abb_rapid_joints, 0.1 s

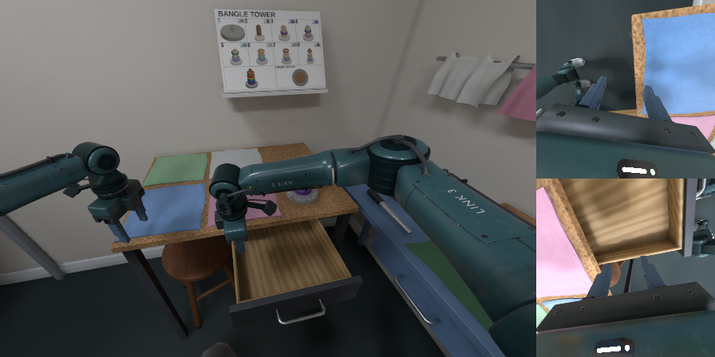R joints 90 14 -102 89 -98 80 -11, 475 -17 864, 13 -5 -99, -99 2 -13, 50. L joints 85 41 -89 78 87 -88 108, 548 256 892, 0 0 -100, 95 -32 -1, 64. Torso joints 361. Base. Head -12 35. Camera 115 -18 1306, 80 -17 -57, -21 -98 0
T_ROB_R: MoveAbsJ [89.8,14.0,-101.7,89.4,-97.9,79.5,-11.4], vmax, fine, tool0;
T_ROB_R: g_MoveTo 49.8;
T_ROB_L: MoveAbsJ [85.0,41.1,-88.5,77.5,86.7,-87.8,107.7], vmax, fine, tool0;
T_ROB_L: g_MoveTo 63.6;
Set_torso [360.8];
Set_base [0.0,0.0,0.0];
Set_head [-11.9,34.9];

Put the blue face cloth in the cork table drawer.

T_ROB_R: MoveAbsJ [88.6,8.1,-98.9,74.9,-93.1,80.1,-21.3], vmax, fine, tool0;
T_ROB_R: g_MoveTo 52.8;
T_ROB_L: MoveAbsJ [84.4,39.7,-88.9,75.7,86.4,-86.9,115.2], vmax, fine, tool0;
T_ROB_L: g_MoveTo 58.6;
Set_torso [359.1];
Set_base [0.2,-0.1,0.0];
Set_head [-11.9,35.0];
